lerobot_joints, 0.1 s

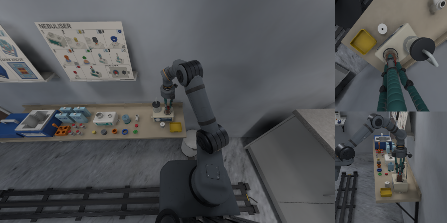R joints 10 -35 44 86 -15 58 -171, 601 149 152, 0 0 -100, 0 100 0, 28. Torso joints 814. Camera 15 167 841, 61 -2 -79, -3 -100 0
{"j1.pos": 10.3, "j2.pos": -35.0, "j3.pos": 44.2, "j4.pos": 86.4, "j5.pos": -15.5, "j6.pos": 57.7, "j7.pos": -170.6, "grip.pos": 22, "t1.pos": 814.0}

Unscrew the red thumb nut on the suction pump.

{"j1.pos": 9.7, "j2.pos": -34.2, "j3.pos": 44.0, "j4.pos": 86.8, "j5.pos": -15.4, "j6.pos": 57.5, "j7.pos": -162.3, "grip.pos": 33, "t1.pos": 814.0}
